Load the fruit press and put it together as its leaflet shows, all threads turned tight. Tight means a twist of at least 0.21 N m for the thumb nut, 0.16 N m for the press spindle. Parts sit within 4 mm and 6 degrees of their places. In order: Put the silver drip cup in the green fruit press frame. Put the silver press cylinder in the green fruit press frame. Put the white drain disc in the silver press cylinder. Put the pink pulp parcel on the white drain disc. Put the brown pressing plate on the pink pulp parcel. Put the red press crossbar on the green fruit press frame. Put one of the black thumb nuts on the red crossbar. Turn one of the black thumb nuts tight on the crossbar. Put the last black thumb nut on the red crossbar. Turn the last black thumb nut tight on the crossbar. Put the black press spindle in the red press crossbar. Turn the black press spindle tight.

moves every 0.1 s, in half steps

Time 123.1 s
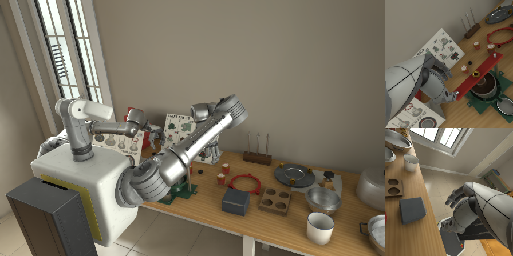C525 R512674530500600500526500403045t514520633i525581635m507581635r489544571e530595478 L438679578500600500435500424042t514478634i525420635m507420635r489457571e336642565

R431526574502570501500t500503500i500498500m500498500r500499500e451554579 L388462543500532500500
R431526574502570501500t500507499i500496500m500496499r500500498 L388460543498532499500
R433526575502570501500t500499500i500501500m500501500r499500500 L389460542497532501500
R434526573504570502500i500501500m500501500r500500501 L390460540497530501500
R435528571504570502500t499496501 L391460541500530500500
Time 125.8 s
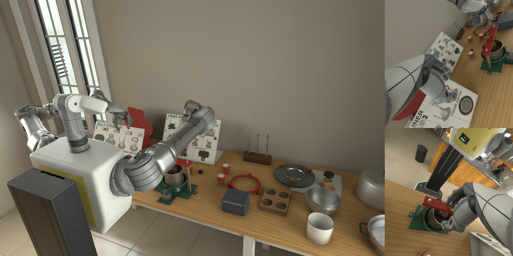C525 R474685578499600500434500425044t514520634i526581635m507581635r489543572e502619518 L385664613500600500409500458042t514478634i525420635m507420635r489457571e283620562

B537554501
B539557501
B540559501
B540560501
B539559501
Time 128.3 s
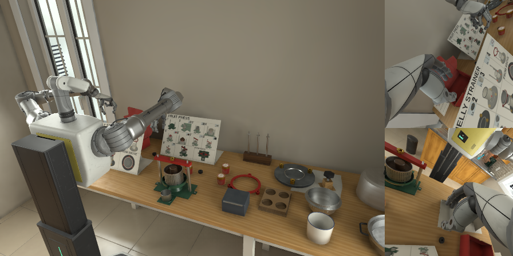C525 R435686645499600500432500427044t514520634i526581635m507581635r489543572e463620585 L345664678500600500410500457042t514478634i525420635m507420635r489457571e244620626

R503510508500512500500
R502516514502516501500 L502498496
R502532529502532501500
R499552546500548500500
R495566555501562498500
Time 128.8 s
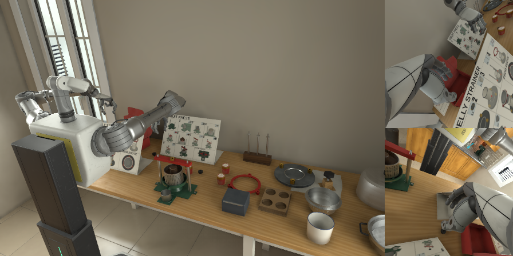C525 R435693652499600500417499444044t514520634i526581635m507581635r489543572e460628587 L345664678500600500410500457042t514478634i525420635m507420635r489457571e244620626

R485574557503568499500
R477576551503572499500
R468578542503572499500
R458578534503572499500
R451576526504572500500
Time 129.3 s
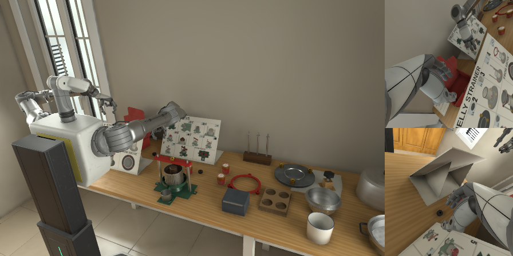C525 R429713665500600499400501503044t514520634i526581635m507581635r489543572e459642586 L345664678500600500410500457042t514478634i525420635m507420635r489457571e244620626

R448572518504566502500
R446564513504560502500
R452552504504548502500
R462538500504536500500
R479520497504520500500
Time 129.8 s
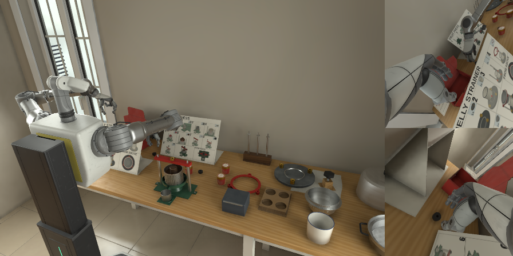C525 R416729669500600499413501549044t514520634i526581635m507581635r489543572e463646584 L345664678500600500410500457042t514478634i525420635m507420635r489457571e244620626

hold
hold
hold
R499508497
R500520496
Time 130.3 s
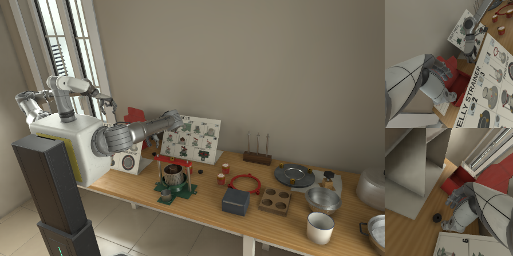C525 R415730669500600501414500551044t514520634i526581635m507581635r489543572e463646583 L345664678500600500410500457042t514478634i525420635m507420635r489457571e245620626

R500536496
R502548496500500500500
R500548496
R500540496500500500500
R502530496
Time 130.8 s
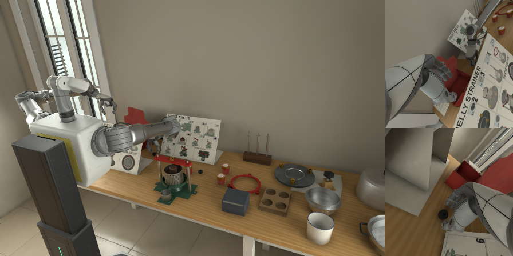C525 R415741669500600500414500551044t514520634i526581635m507581635r489543572e459655583 L345664678500600500410500457042t514478634i525420635m507420635r489457571e245620626

R500524496
R502514496
hold
R499498497
Rt500502500i500499500m500499500
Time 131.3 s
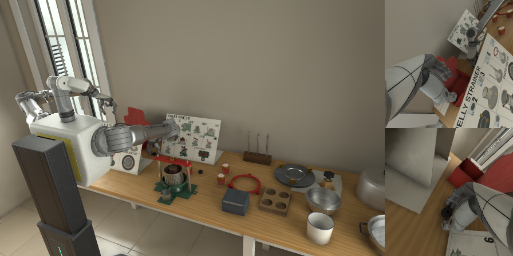C525 R415745669500600500414500551044t514520634i526581635m507581635r489543572e457659583 L345664678500600500410500457042t514478634i525420635m507420635r489457571e245620626

Rt501506500i500495500m500495500
Rt501509500i500492500m500492500
Rt502511500i500490500m500490500
Rt502509500i500489500m500490500
Rt500504499i500498500m500498500r500500499
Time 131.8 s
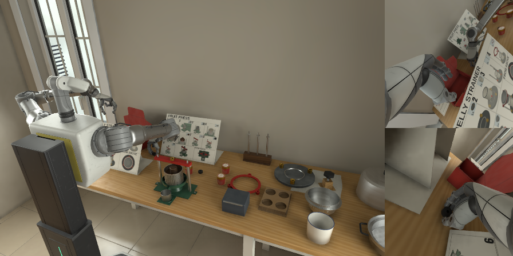C525 R415745669500600500414500551026t515530634i526573635m507572635r489543572e457659583 L345664678500600500410500457042t514478634i525420635m507420635r489457571e245620626

Rt501511496i499496498m500497498r500500497
Rt502520493i498493497m500494496
Rt501519494i498491497m500492497r500500497
Rt501514496m500493498r500500497
Rt500511497i499492498m500495498r500500497
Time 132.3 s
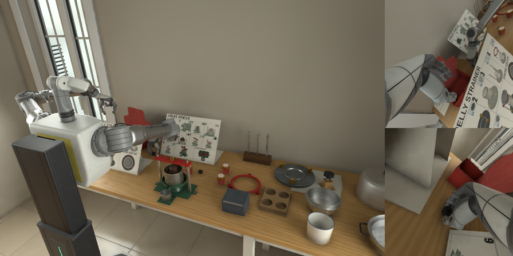C525 R415745669500600500414500551022t516533633i525572635m507570635r489543568e457659583 L345664678500600500410500457042t514478634i525420635m507420635r489457571e245620626

Rt500511497r500500497
Rt500511497r500501497
R502494496t500511497r500501497
R502476496500496500500t500511497r500501497
R506452496500490500500t500512497
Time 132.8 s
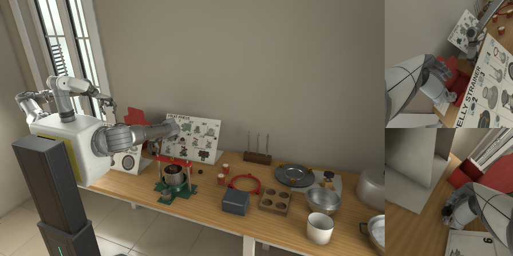C525 R415744669500600500414500550022t516533633i526572635m507570634r489544563e458657583 L345664678500600500410500457042t514478634i525420635m507420635r489457571e245620626

R522426495500470500500t500512497m500495499r500501498
R545410494500450500500t500513496i499492498
R566404490499438502500t500515496i499491498m500494498r500501499
R577410489497438501500t501517495i499490498m499492497r500502499
R559436487498452499500t501518495
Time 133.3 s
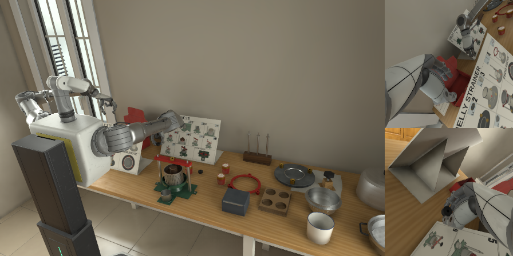C525 R428723668500600501401499512022t516533634i526572635m507570635r489546561e456650586 L345664678500600500410500457042t514478634i525420635m507420635r489457571e245620626

R533460486498470499500t501519494i498489497m499491497
R519478482498480499500t501519494i498488497m500491497
R516480483498482499500t501518494
R517482481498484499500t500515495i498490497m500493497e462516511
R515482481498484499500t500518495i498489497m500492497e463520509
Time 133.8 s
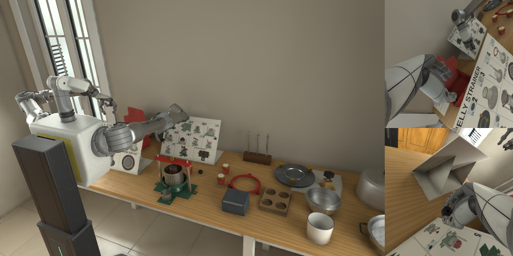C525 R434716667499600500400499491021t516533634i526571635m506569635r489547560e448651590 L345664678500600500410500457042t514478634i525420635m507420635r489457571e244620626

R511478481501482498500t500516495i498490497m500493497e473514507
R506476483503480499500t500514496i499492497m500494498e489498504
R515482472498480499500t500517495i499490497m500493498e525454498
R519486449498474499500t500515496i499491498m500494498e559416492
R514486431500466500500t500517495i498490498m500493498e566410486
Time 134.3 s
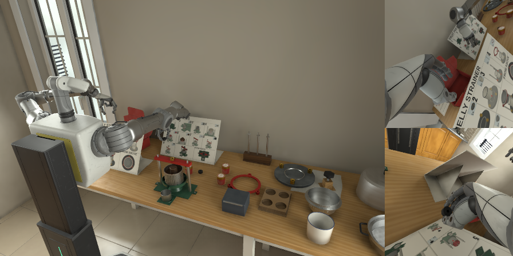C525 R437713664500600499403500476021t516532634i526571635m507569635r489547560e451643590 L345664678500600500410500457042t514478634i525420635m507420635r489457571e244620626

R502480428502458501500t500520494i498489497m500492497e552438482
R499502420500448500500t500520494e532474488
R494532416497436501500t500519494
R493564433497430501500t500519494
R496594461497432501500t500519494
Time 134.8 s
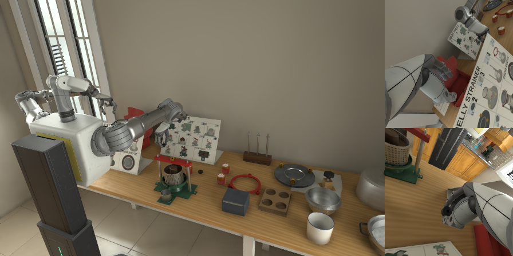C525 R438717644500600501428500431021t516533634i526571635m507569635r489547560e459633587 L345664678500600500410500457042t514478634i525420635m507420635r489457571e244620626

R497596483498442499500t500519494
R497580492498456499500t500519494
R501546494501474498500t500519494
R499518493t500519494 L501496494
R501502494t500518494
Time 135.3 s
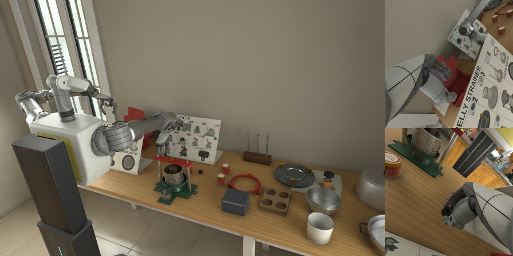C525 R437734643499600500454500411021t516533634i526571635m507569635r489547560e448648590 L345664678500600500410500457042t514478634i525420635m507420635r489457571e244620626

Rt500513497i498492498m500495498
Rt500513497
Rt500513497
Rt500514496 B495497500
Rt500514496 B484490499
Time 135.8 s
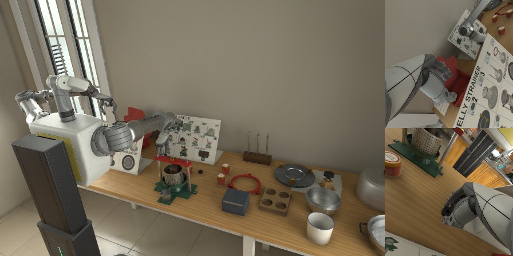C525 R437734643500600500454500411022t515532634i526571635m507569635r489547560e447649590 L345664678500600500410500457042t514478634i525420635m507420635r489457571e244620625

Rt500514496 B469482498
Rt500514496 B458476497
Rt500514496 B453473496
Rt500514496 B455473496
Rt500514496 B463478497
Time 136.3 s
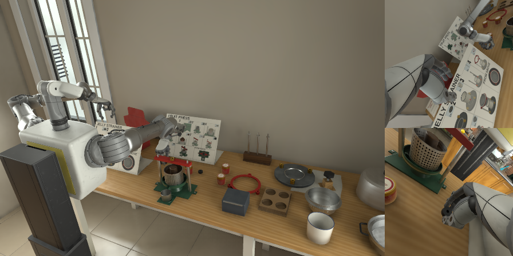C525 R440733620500600501453500412022t515532634i526571635m507569635r489547560e451648566 L349663655500600500409500458042t514478634i525420635m507420635r489457571e247619603

Rt500514496 B476486499
Rt500514496
Rt500514496
R497500501t500514496
Rt500514496
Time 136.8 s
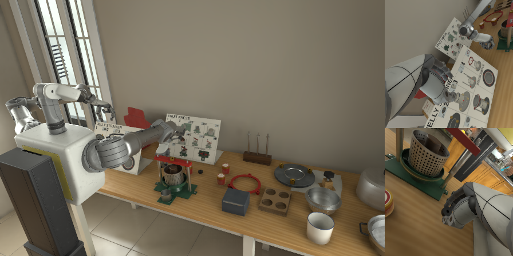C525 R441735612500600500453500412022t515532634i526571635m507569635r489547560e450650559 L350665649500600499409500458042t514478634i525420635m507420635r489457571e249620597

Rt500514496
Rt500514496
Rt500514496
Rt500514496
Rt500514496
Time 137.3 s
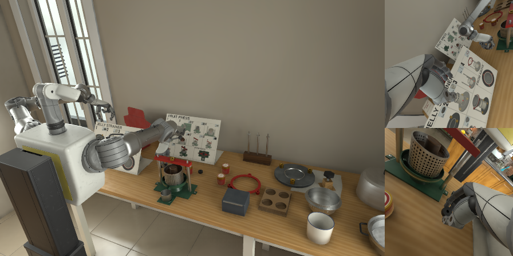C525 R441734611500600500453500412022t515532634i526571635m507569635r489547560e451649559 L350664647500600500409500458042t514478634i525420635m507420635r489457571e248620597

Rt500514496
Rt500514496
R504478486500486500500t500514496
R508452482500466500500t499514496e509456504
R514426478500448500500t500515495i499491497e515426505
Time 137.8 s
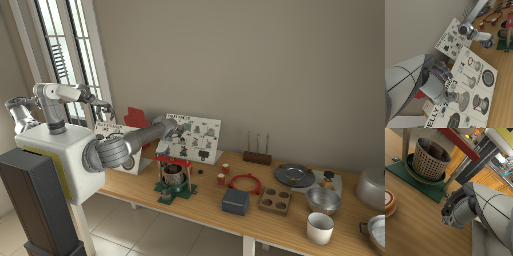C525 R442732610500600500459500409022t516532634i526571635m507569635r489547560e453643559 L350664647500600500409500458042t514478634i525420635m507420635r489457571e248620597

R519412473500434500500t500518495i499490497m499493498
R520402470500428500500t500520494i498489497m499492497
R521400468498426499500t500520494i498489497
R521400468498426499500t500519494
R522400471498426499500t500519494
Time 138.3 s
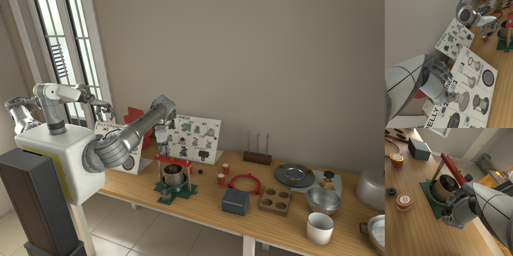C525 R447707603500600501523501403021t516533634i526571635m506569635r489547560e458614557 L350664647500600500409500458042t514478634i525420635m507420635r489457571e248620597

R522402471498426499500t500519494
R523404469498426499500t500519494
R526410463496426498500t500519494e508400458
R530420459496426498500t500519494e514406449
R538438449498426499500t500519494e528418438
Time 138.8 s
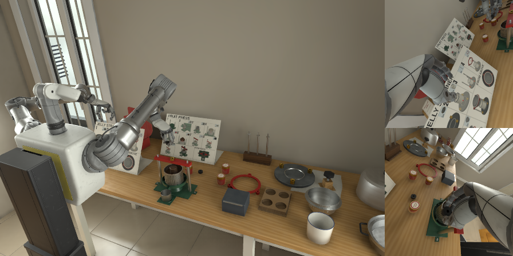C525 R452686597500600501573501432021t516533634i526571635m506569635r489547560e462586546 L350664647500600500409500458042t514478634i525420635m507420635r489457571e248620597

R547456440498428499500t500519494
R554474430498428499500t500519494
R559486424498428499500t500519494
R561500420500428500500t500519494e580482398
R561510420500428500500t499519494e586502388
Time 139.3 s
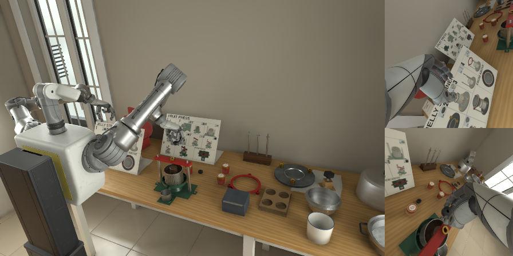C525 R467678579499600500600501497021t516533634i526571635m506569635r489547560e477573522 L350664647500600500409500458042t514478634i525420635m507420635r489457571e248620597

R561520420500428500500t499519494e588518380
R557524423500430500500t499519494e589536367
R549524432501438498500t499519494e581550370
R541522444501450498500t499519494e561550385
R526514463501470498500t499519494e534532425
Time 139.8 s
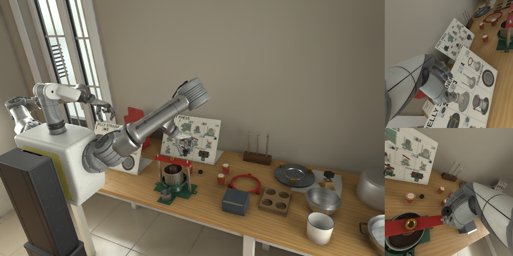C525 R480684561500600500585500553021t516533634i526571635m506569635r489547560e498582490 L350664647500600500409500458042t514478634i525420635m507420635r489457571e248620597

R509506484500488500500t499519494
Rt499519494i498488496
R497498501t498515495i498490497m500494498
Rt498512496i498492497m501495498
R500508496t498513496
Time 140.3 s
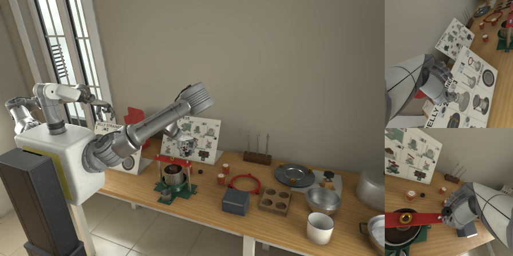C525 R481685560500600500582500557022t516532634i526571635m506569635r489547560e499583485 L350664648500600500409500458042t514478634i525420635m507420635r489457571e249620597

R498522495t498513496i499492498m500496498
R498530495t498514496
R499528497t498514496
R499526497t498513497
R499522497t498513497
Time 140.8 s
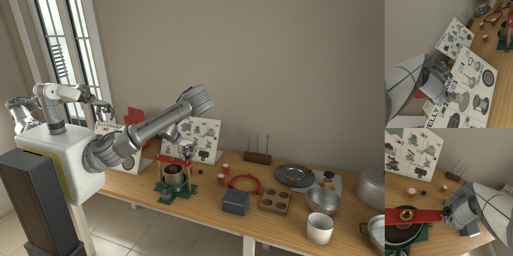C525 R481692559500600500582500557022t516532634i526571635m507569635r489547560e500586489 L350664647500600500409500458042t514478634i525420635m507420635r489457571e249620597

R497514497t498513497
Rt498514496
Rt498514496
Rt498516495i498490497m500493498
R498498499t499518494i498489497m500492498
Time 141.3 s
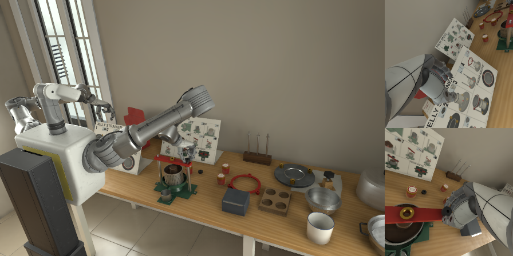C525 R481694559500600500582500557022t516533634i526571635m507570635r489547560e500588491 L350664647500600500409500458042t514478634i525420635m507420635r489457571e248620597

R498498499500534500500t499519493i498488496m500492497e490500542
R497498501502584501500t499519494
R497498503500616500500t498519494e470514609
R497498503498624499500t499519494
R498498504498626499500t499519494i498489497
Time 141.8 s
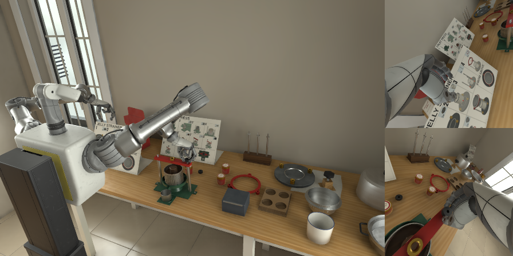C525 R481694559500600500598500480021t516532634i526570635m507569635r489547560e496590508 L350664648500600500409500458042t514478634i525420635m507420635r489457571e249620597

R499498502500626500500t498519494e484534565
R502498501500626500500t498519494
R504498502500626500500t498519494
R504498502499626502500t498519494
R504498502499626502500t498519494e514540498
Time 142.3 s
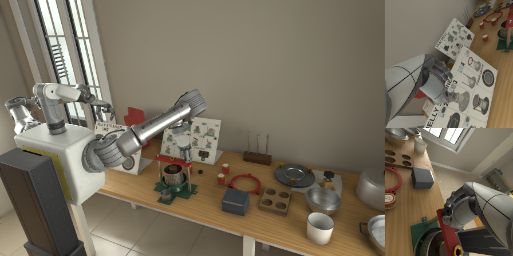C525 R481694560500600500526500403021t516533634i526571635m507569635r489547560e495600517 L350664647500600500409500458042t514478634i525420635m507420635r489457571e248620597

R504498500502624501500t498519494
R505498498502626501500t498519494
R505498498502626501500t498519494e531528451
R506498496501626503500t498519494
R506498496502626501500t498519494
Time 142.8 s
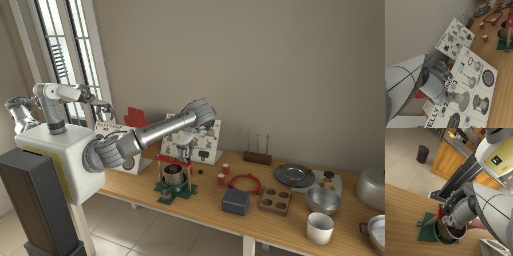C525 R481694560501600500426500433021t516533634i526571635m507570635r489547560e502606507 L350664647500600500409500458042t514478634i525420635m507420635r489457571e248620597

R505498494502626501500t498519494e532506407
R505498494502626501500t498519494e526498400
R503498493504626502500t498519494e520490388
R503498493504628502500t498519494
R501498492504628502500t498519494
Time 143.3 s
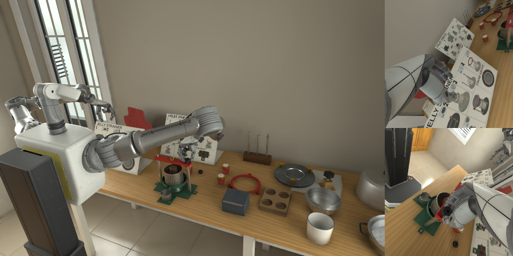C525 R482694560501600499407501537021t516533634i526571635m507569635r489547560e508605481 L350664647500600500409500458042t514478634i525420635m507420635r489457571e248620597

R501498492502624501500t498519494
R500498491502618501500t498518494
R499498493504588502500t499508498i499494499m500496499e492480455
R498498495504546502500t500499500i500499500m500499500
R500498496502516501500i500501500m500501500
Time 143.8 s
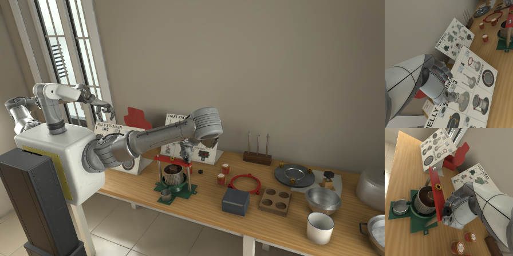C525 R482694559500600500456500590023t515532634i526572636m507571635r489547560e507600465 L350664647500600500409500458042t514478634i525420635m507420635r489457571e248620597

Rt500499500
Ri500501500
Rt500498500i500501500m500501500
Rt499494500i499505500m500505500r500499501
Rt499494500i499506499m500506499r500498505
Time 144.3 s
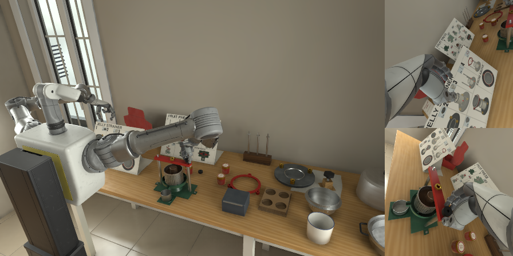C525 R482694559500600500457500590031t515528634i526576636m507575635r489546561e507600464 L350664647500600500409500458042t514478634i525420635m507420635r489457571e249620597

Rt499495500m500506500r500497507
R498498499500498500500i500501500m500502500r500497507
R498498499500468500500i500498500r500499506
R498498499500426500500m500499500r500500504
R500496500500396500500m500499500
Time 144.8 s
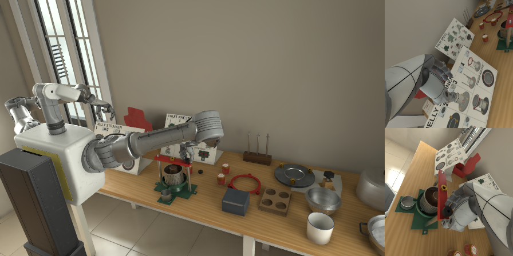C525 R482694559500600500429500571037t514524634i525577635m507578635r489544570e508603466 L350664647500600500409500458042t514478634i525420635m507420635r489457571e248620597

R499496502500384500500
R498496504500380500500r500500501
R495496502498380499500
R496496500498380499500e486512619
R496498498498380499500
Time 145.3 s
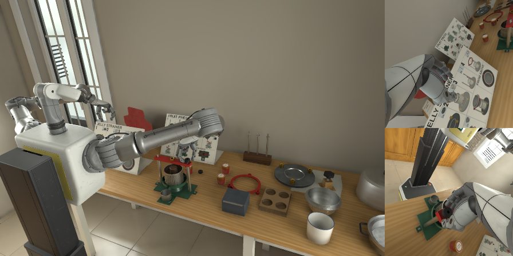C525 R482693559499600502404500474036t514524634i525577635m507577635r489544571e508610489 L350664647500600500409500458042t514478634i525420635m507420635r489457571e248620597

R496496498498380499500
R496498498497380497500e467494601
R498498499498380495500
R498496499498380495500
R498496499497380497500
